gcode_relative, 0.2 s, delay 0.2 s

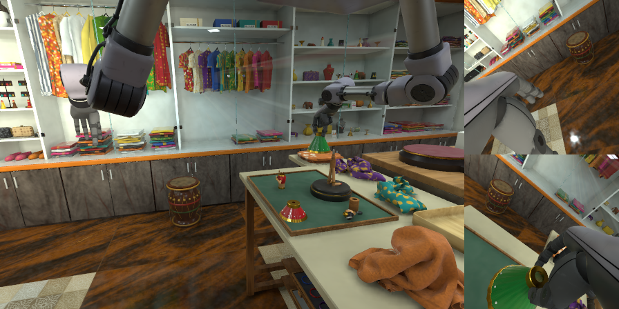R 444 -465 242, 1 -1 -100, 97 -26 1, 15, tips 14 25 124, 22 67 125, 5 44 64, -12 41 57, -27 39 52. L 593 425 290, 0 0 -100, -100 0 0, 96, tips 15 12 123, 26 -105 124, 5 -106 125, -16 -106 122, -40 -102 103. Base. Camera -340 363 440, 87 -42 -26, -44 -90 -3

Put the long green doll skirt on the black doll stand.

T1 G91 G1 X-33.1 Y13.1 Z22.8 A-0.1 B0.1 C-0.2 S0.5
